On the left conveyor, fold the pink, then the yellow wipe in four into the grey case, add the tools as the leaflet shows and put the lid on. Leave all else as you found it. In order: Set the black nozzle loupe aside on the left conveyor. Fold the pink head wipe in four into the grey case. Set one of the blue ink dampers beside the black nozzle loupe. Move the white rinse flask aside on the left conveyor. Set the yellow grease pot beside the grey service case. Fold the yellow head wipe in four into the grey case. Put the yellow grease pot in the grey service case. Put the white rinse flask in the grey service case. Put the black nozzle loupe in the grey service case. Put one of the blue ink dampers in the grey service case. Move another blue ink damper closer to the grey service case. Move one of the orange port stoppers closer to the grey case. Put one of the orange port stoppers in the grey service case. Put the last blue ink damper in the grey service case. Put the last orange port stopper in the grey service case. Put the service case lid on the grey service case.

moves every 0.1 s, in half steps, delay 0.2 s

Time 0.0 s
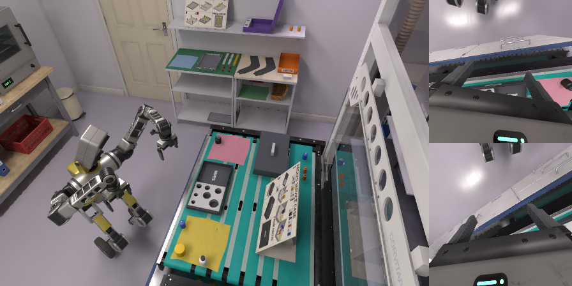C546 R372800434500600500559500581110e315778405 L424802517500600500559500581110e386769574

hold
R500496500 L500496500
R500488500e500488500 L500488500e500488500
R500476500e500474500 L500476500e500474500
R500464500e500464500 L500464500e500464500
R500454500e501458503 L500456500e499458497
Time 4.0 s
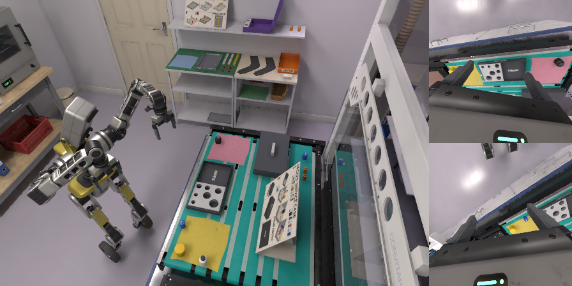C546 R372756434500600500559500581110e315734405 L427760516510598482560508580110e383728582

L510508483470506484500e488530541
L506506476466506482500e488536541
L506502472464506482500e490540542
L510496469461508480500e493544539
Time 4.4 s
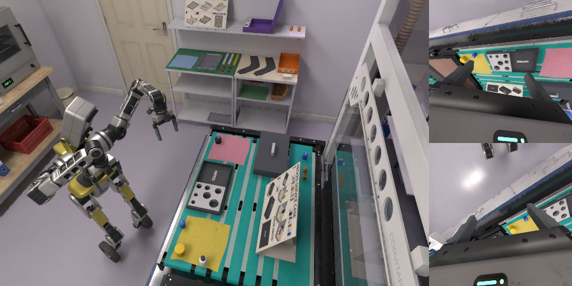C546 R372757434500600500559500581110e315734405 L429762513519590461564518575110e381733590

L511490466460508477500e496550538
L516482465458506472500e500556535
L521470468457504465500e501558531
L531456470457502459500
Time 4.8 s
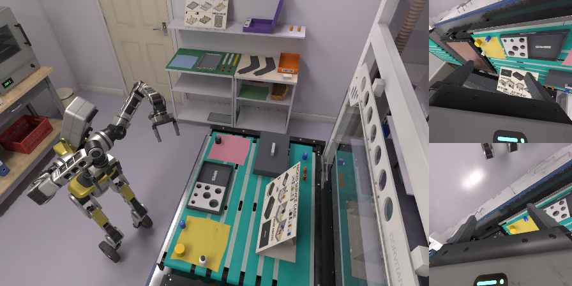C546 R372757434500600500559500581110e315734405 L431761506530571436572528564110e379743599

L539444476458498452500
L542436484460498449500
L539430491462498448500
L533428495467498448500e519548502
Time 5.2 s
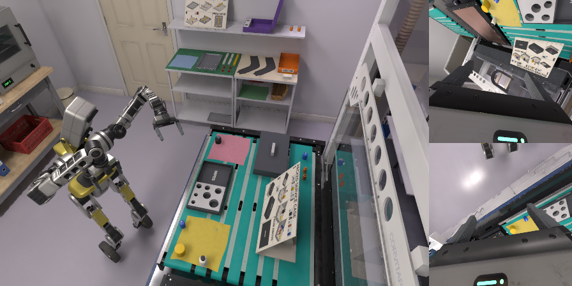C546 R372756434500600500559500581110e315734405 L439751500547535419580522556110e380755604

L520430496472498446500e521546498
L507430494474500446500e520538494
L493432492476504445500e519532493
L478436490479508444500e522534490
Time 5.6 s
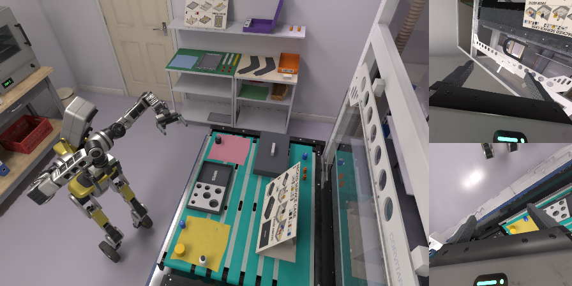C546 R372756434500600500559500581110e315734405 L444736499553495415585501553110e384766605

L463442485480512443500
L446450480484516442500
L430462475489520442500
L419476470492524441500
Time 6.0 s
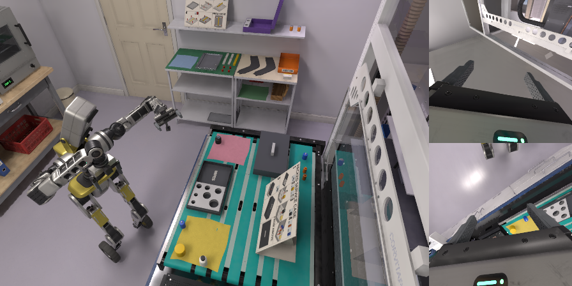C546 R372756434500600500559500581110e315734405 L438723496538463415583473549110e389774602

L410492466497526439500
L405510463503528440500
L400526464509528442500
L400542464513528442500
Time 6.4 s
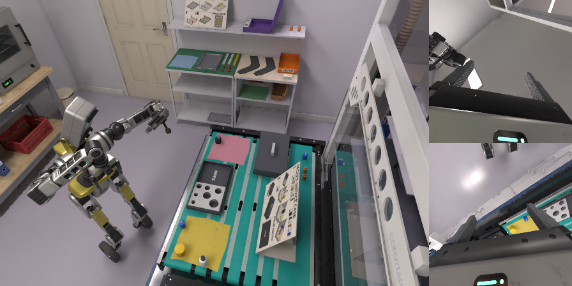C546 R372756434500600500559500581110e315734405 L420719490502450413572440536110e395779598

L405560463516528441500
L412576462522528442500
L422588464526526442500
L434596470528522443500
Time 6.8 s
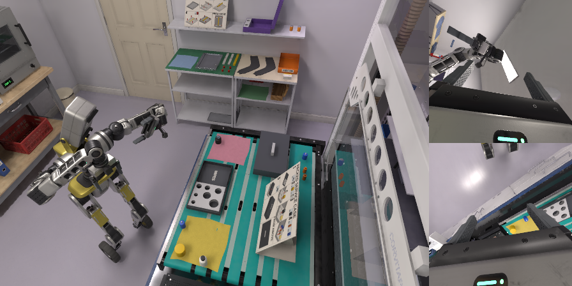C546 R372756434500600500559500581110e315734405 L399729482465466413545412516110e400781592

L450604475532518444500
L465608480535516443500
L481608483536512444500
L498604486537508447500
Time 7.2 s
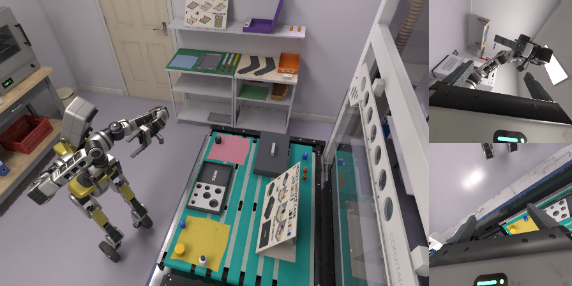C546 R372756434500600500559500581110e315734405 L386750475445505417505401490110e406781585

L510600492537504448500
L524592496537500448500
L536582499536498450500
L545570503533496451500
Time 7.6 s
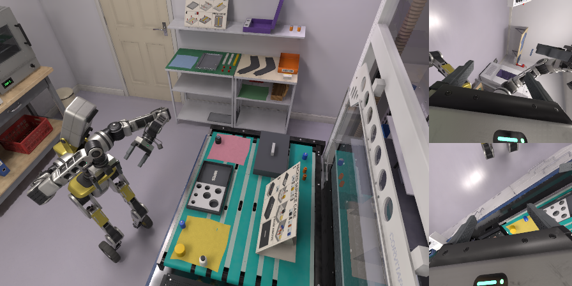C546 R372756434500600500559500581110e315734405 L386773473451548427466413465110e410779578

L552560506530492454500
L556548508529490456500
L558536509526488457500
L558526509523486460500
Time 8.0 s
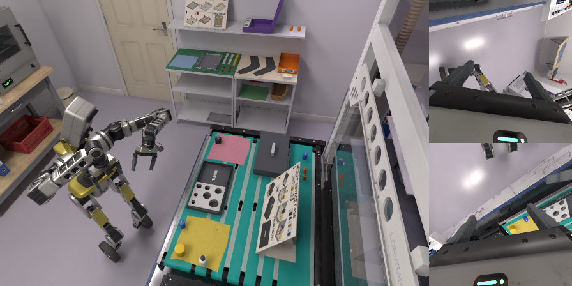C546 R372756434500600500559500581110e315734405 L396787474476577441442440445110e413775572

L555518510521486463500
L552510511518486464500
L550502512515486467500
L545498512513488471500
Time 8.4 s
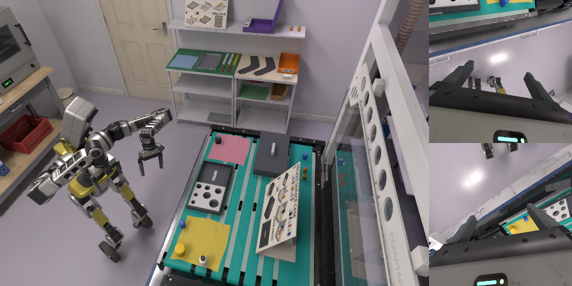C546 R372756434500600500559500581110e315734405 L408792476505589455435469431110e414771567

L540494509512488475500
L534492507510488478500
L530492507506490481500
L524492506505492485500
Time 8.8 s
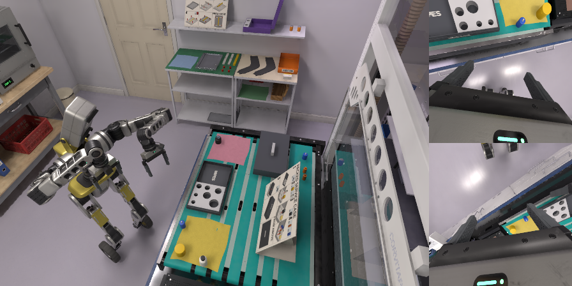C546 R372756434500600500559500581110e315734405 L418792478528589465437489423110e415768564

L517492506505494489500
L512494503504496491500
L505498502
hold
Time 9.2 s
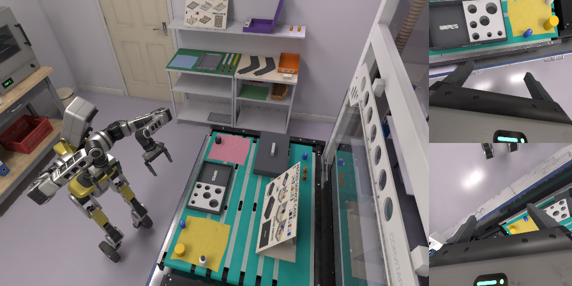C546 R372756434500600500559500581110e315734405 L422790479539587470441499419110e415766562

hold
B499500498
B496500490
B492500479
B487500468
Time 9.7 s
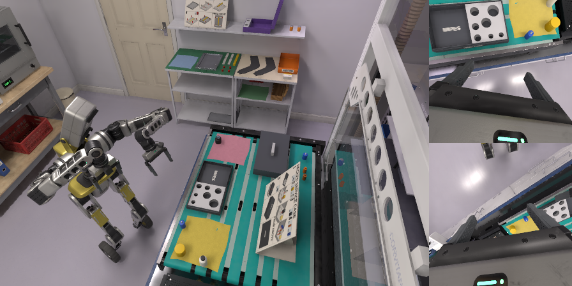C546 R372756434500600500559500581110e314734405 L423790479540587471441500419110e415766562

R496500498 B483501458
L499500497 B480501449
B477501441
B474501434
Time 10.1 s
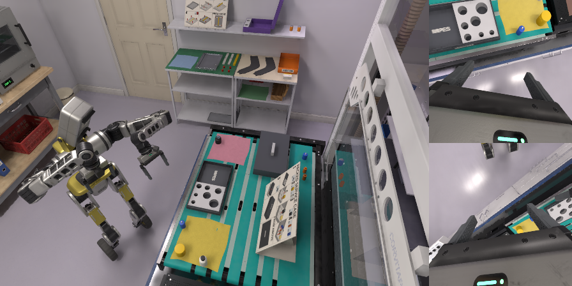C546 R361757431500600500566500575110e302734407 L416790472537587467434500425110e416766554

B472502428
L497498501 B470503424
R500500500 B469503421
B469502420
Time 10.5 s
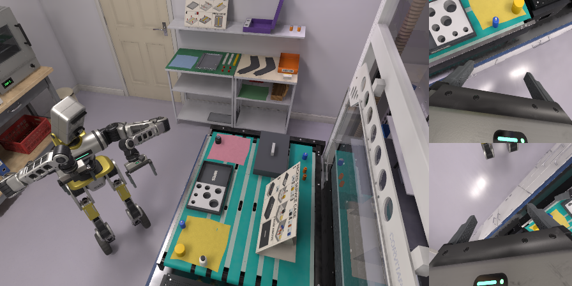C546 R337757428500600500579500561110e274735416 L399790457530587461421500439110e415766538

B469502421
B470502423
B471502426
B474502432
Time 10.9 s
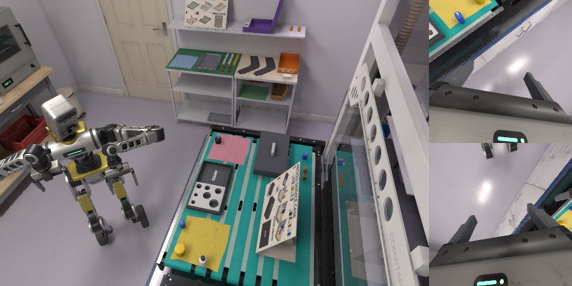C546 R308757430500600500591500541110e244735434 L374790444520587455409500459110e409766519

B476502439
B479501446
B482500455
L502500501 B486500465
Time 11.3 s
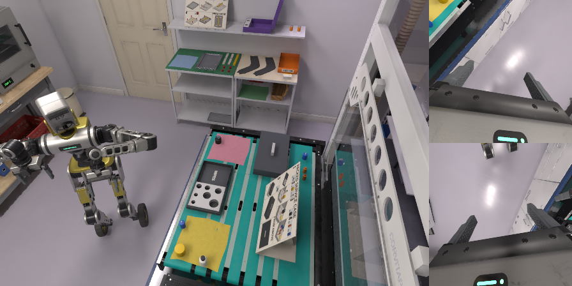C546 R284757439500600500598500521110e222735455 L352790438511587452402500479110e401766505

R503500499 B491500475
B495500486
L503502499 B497500498
B492500509
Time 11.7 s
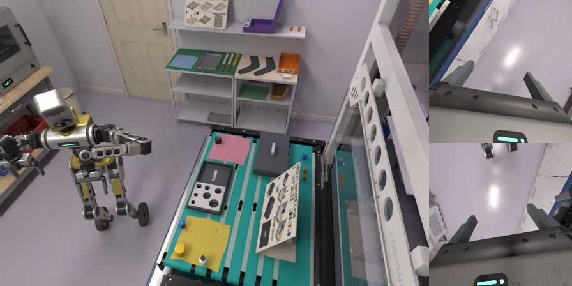C546 R271756445500600500599500510110e212735469 L339790437505587451401500490110e396766498

R502500501 B482500521
B471499532
R502498505 L502496505 B462499542
R501498503 B454498551
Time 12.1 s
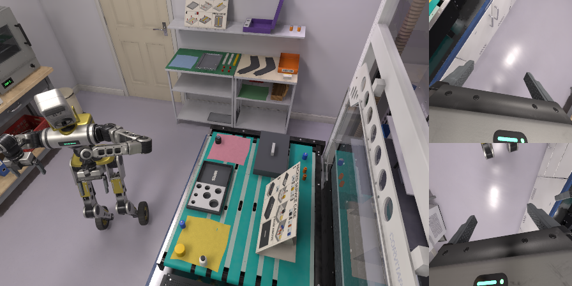C546 R273757448500600500599500512110e213735471 L341790442506587451401500488110e397766504

B447497560
R501498503 L500498504 B441496567
L500498504 B436496572
B433496575
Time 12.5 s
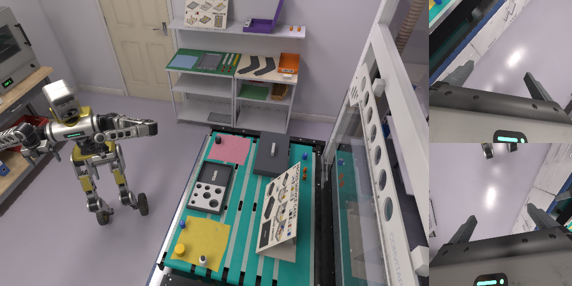C546 R285757467500600500596500527110e222734481 L353790471513587452404500473110e398766541

R499500502 B431495577
B431495578
B433495576
B436496573
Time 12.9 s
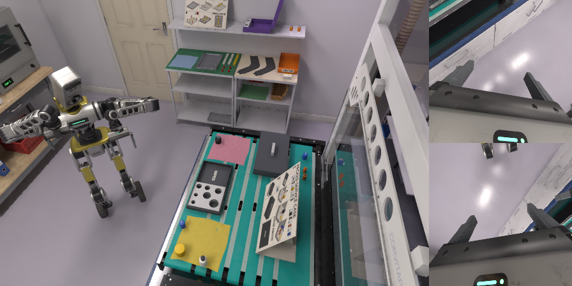C546 R297756499500600500588500547110e233734498 L362790519523587456412500453110e391766596

B440496568
B446497561
B453497553
B461498544
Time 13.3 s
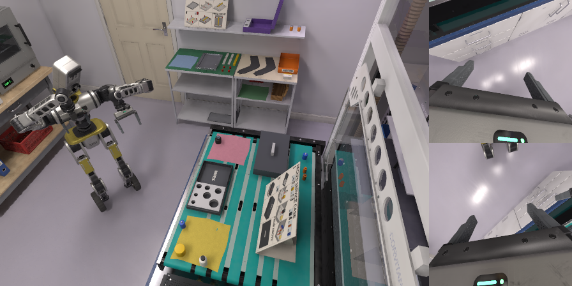C546 R301756532500600500575500566110e239734517 L360790565533587462424500435110e371766647

R500502496 L500502496 B470499535
B480500524
L502502496 B490500512
R502502496 L502502495 B501500507
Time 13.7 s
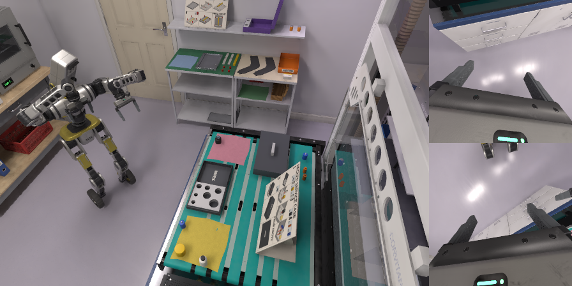C546 R299756553500600500566500575110e240734529 L354790593538587467434500425110e354766676

B514500513
B526501527
L505502502 B538502541
B548502552
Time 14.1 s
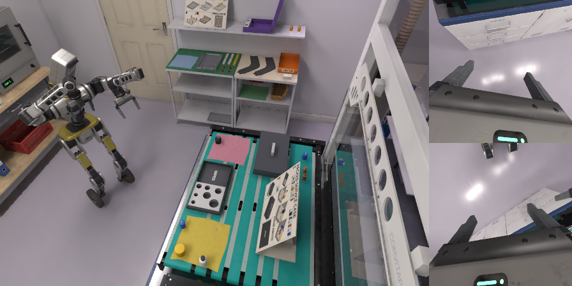C546 R301756555500600500563500578110e243735529 L354790597539587469437500422110e352766680

R504500500 B556503561
B562504566
L502502501 B564504569
R501500503 B564504569
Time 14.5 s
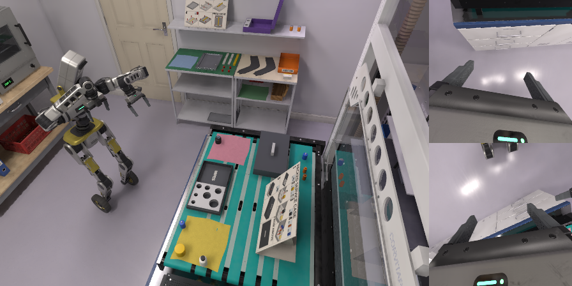C546 R328756554500600500551500586110e274735520 L374790604543587475449500414110e359766686

B560504566
B554503559
B546502550
B536501538
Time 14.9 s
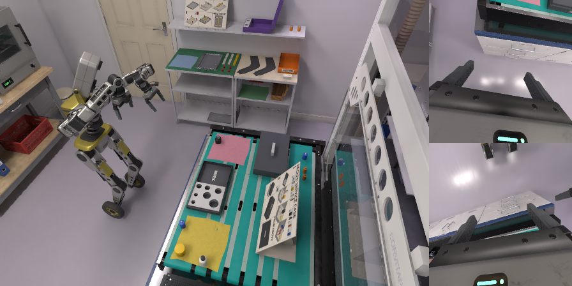C546 R365757560500600500532500595110e319734516 L400790618547587484468500405110e368766695

B524501526
L496498498 B510501512
R495498498 L496498498
R495498498
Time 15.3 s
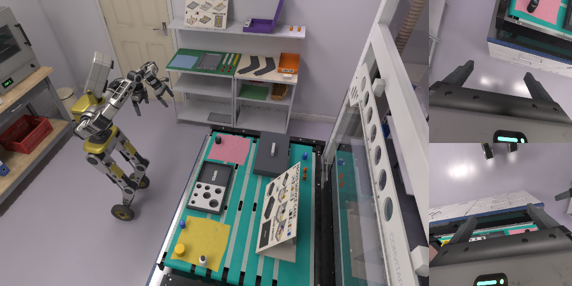C546 R386757567500600500521500598110e345734517 L414790629548587490479500402110e373766701

hold
hold
hold
hold
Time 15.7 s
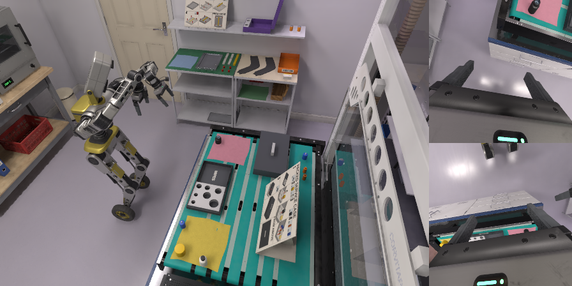C546 R386756567500600500520500598110e346734517 L413790629549587490480500402110e372766702

hold
B504500500
B514500500
B526500499
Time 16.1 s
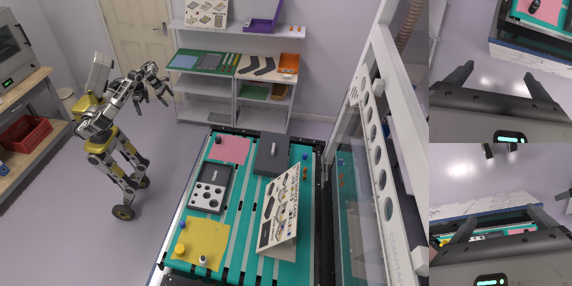C546 R386756567500600500520500598110e346734517 L414790629549587490480500402110e373766702

B538500499
B548500499
B556500500
B561500499
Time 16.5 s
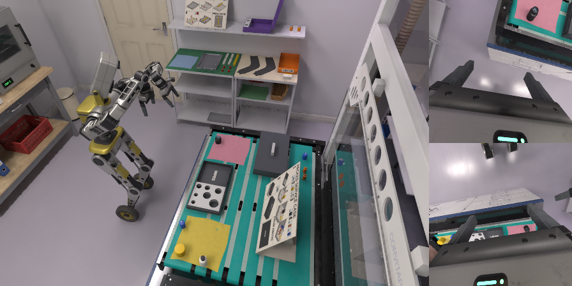C546 R398756564500600500520500598110e355734515 L426790627549587490480500402110e382766699

B564500499
B566500499
B565500499
B561500499
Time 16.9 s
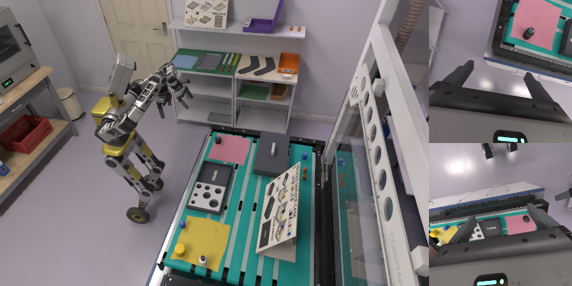C546 R424756559500600500521500598110e380734510 L452790621549587490479500402110e408766694

B555500499
B547500499
B538500500
B528500500
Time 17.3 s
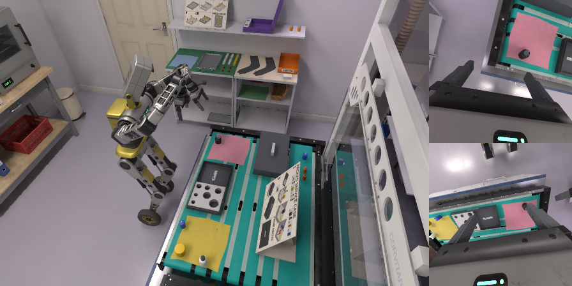C546 R450757553500600500521500598110e406735504 L477790615548587490479500402110e434766688

B516500500
hold
hold
hold
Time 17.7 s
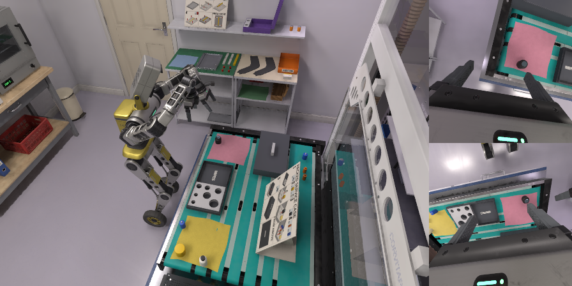C546 R460757551500600500521500598110e419735502 L488790613548587490479500402110e447766686

hold
hold
hold
hold
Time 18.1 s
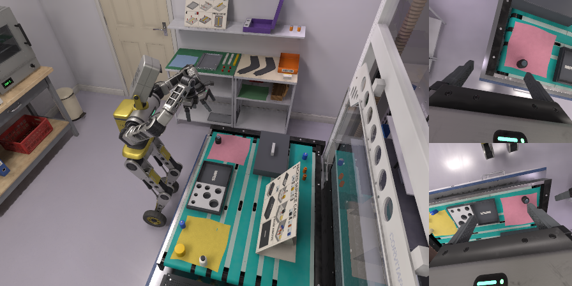C546 R459757551500600500521500598110e418734502 L487790613549587490479500402110e446766686

R509500509500522496460e490482508 L494498541505504509500
R521498516500544491460e478464521 L487496582509510515500
R524496524499552488475e474456528 L482494602510512518500
R523498521500552489500e475460530 L484496598509512519500
R525498518503554488500e483472527 L487508593509514519500
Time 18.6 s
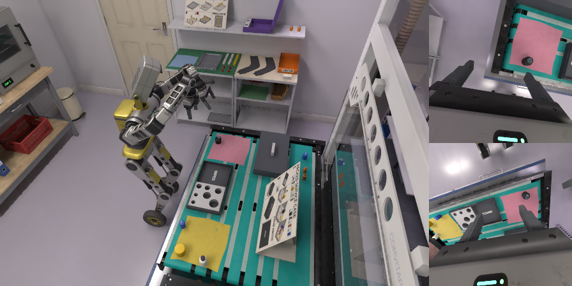C546 R461756553503600500536499593070e416731504 L486790622543590491476502403110e442767691

R527498519503554488500e493484525 L488528585510512518500
R526498521503552488500e497488525 L490558557509510515500
R526498521503550488500 L493578525506506511500
R525498518506552487500 L498556505
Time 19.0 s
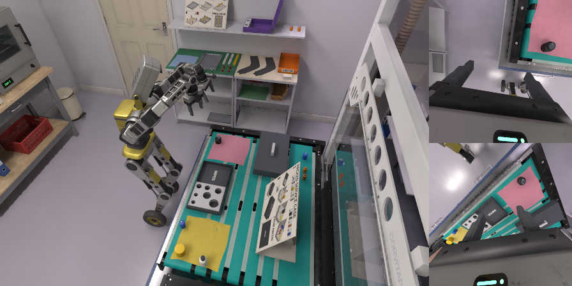C546 R467756557511599498569494572068e413725510 L483792642530595493466504406110e431770701

R524498520508552486500
R524498520508552486500 L500500500
R524498520508552486500
R526498521510550487500
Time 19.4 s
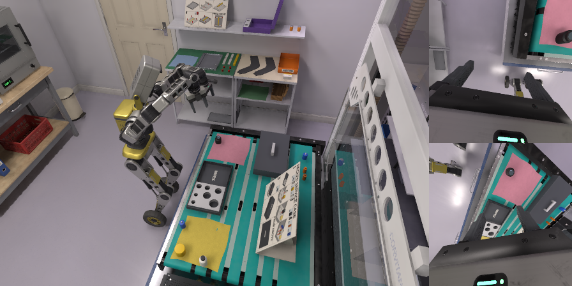C546 R472756561518598496590485540068e413723515 L482803645525597495463505407110e428774703

R524498520510550487500
R524498520512550488500e496490529
R524496520513550486500e499494526
R524496520514550484500
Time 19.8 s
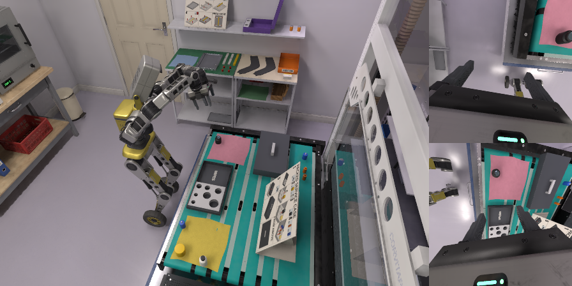C546 R477755566526596494597474502068e413721521 L482802645525597495463505407110e428774703

R524498520516550485500
R525498518516550485500
R524498520516548485500
R526496521517548486500
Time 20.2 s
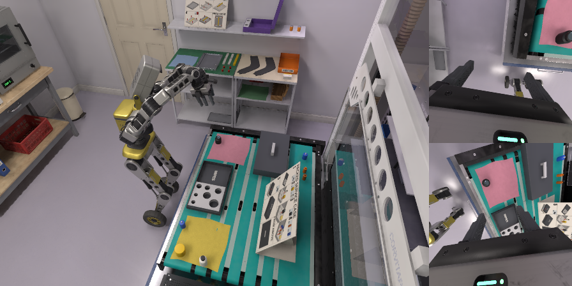C546 R483754570534594493587466464068e413721526 L482802645525597495464505407110e428774703

R524498520519548487500
R524498520520548485500
R524498520521548483500
R524502520521546483500
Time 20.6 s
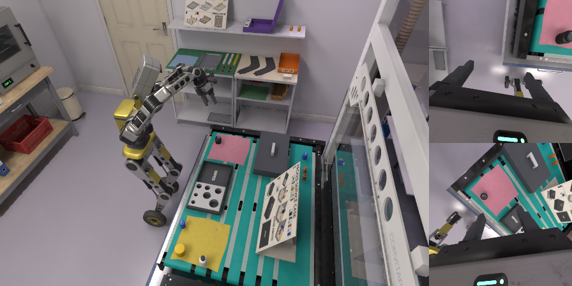C546 R488754574540591492564466431068e413721532 L482802645525597495464505407110e428774703

R524506520521546483500
R521512516523546484500
R518518515524546485500
R514522508524544485500
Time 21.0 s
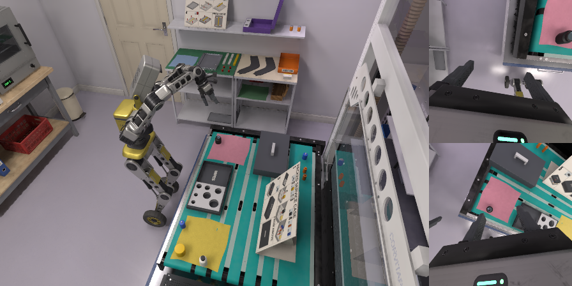C546 R493754578548587490532472409068e414721538 L482802645525597495464505407110e428774703

R510526507525544483500
R506532505525542483500e496496494
R504542502524536487500e497496492
R503570499514522493500e507504485
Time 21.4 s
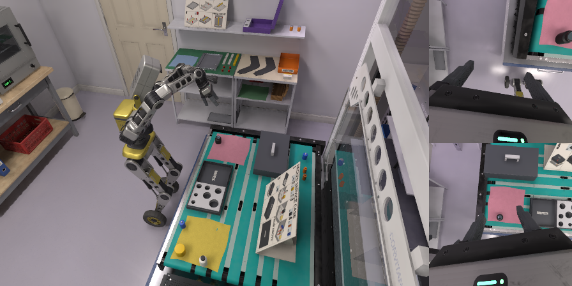C546 R496759581554583488497488401068e413721540 L482802645525597495463505407110e428774703

R501596498e519514482
R500608500e523518488
R500608500e524522496
R497610501e532532493
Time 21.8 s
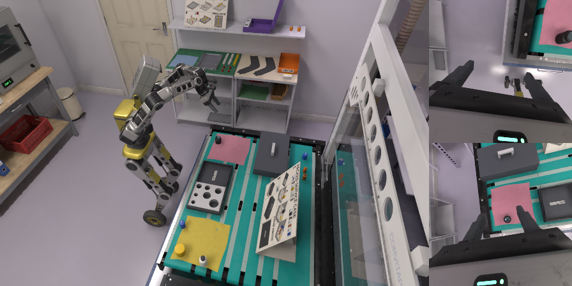C546 R497773581557581487479500402068e415722537 L482802645526597495463505407110e428773703

R499610502e539542491
R500608500e545550488
R500610500e549560485
R500610500501500498500e548568487
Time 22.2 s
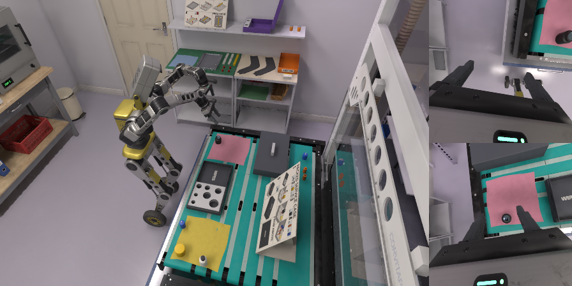C546 R497797581557581488479500402068e421729536 L482802645525597495464505407110e428774703

R500602500e543572487
R499562502e526548490
R500520500
hold
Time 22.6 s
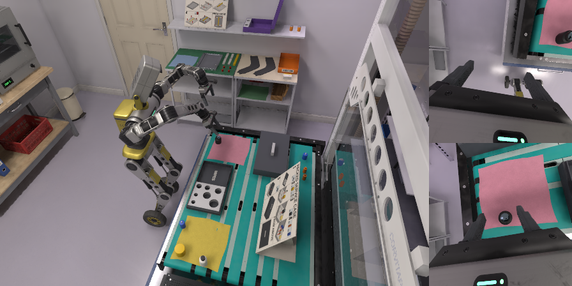C546 R497820581558581488479500402068e431743533 L482803645525597495464505407110e428774703

hold
R500530496
R499558493e520544489
R498566495e523552488
